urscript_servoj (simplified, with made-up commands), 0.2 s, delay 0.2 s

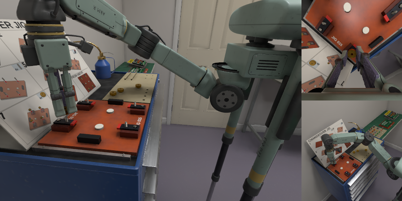R joints 12 117 -76 75 -67 109 -156, 688 271 86, 0 0 -100, -72 69 0, 23. Torso joints 574. Base. Camera 448 582 260, 9 -90 -43, -99 -11 3
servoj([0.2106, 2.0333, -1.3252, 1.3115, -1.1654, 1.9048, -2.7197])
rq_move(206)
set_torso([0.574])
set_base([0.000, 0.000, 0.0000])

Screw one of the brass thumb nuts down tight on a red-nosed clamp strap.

servoj([0.2157, 2.0276, -1.3260, 1.3212, -1.1676, 1.8984, -2.7157])
rq_move(224)
